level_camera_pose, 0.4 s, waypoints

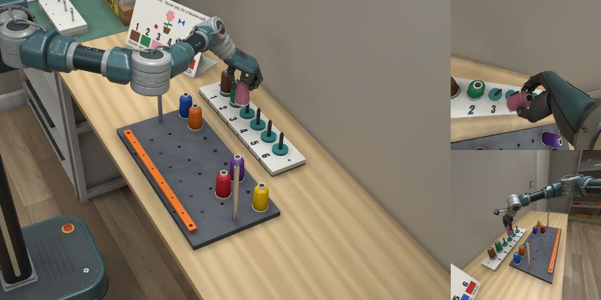R 81 1160 1598, -1 100 0, 100 1 6, 34, tips 15 21 124, 24 69 125, 7 70 125, -10 43 56, -22 41 51. Base. Camera 2140, 2 67 75, 100 -2 0
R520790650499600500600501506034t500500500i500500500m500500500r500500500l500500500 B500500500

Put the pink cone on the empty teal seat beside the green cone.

R525791662499600500600501506019t501512498i499493499m500494499l501499501
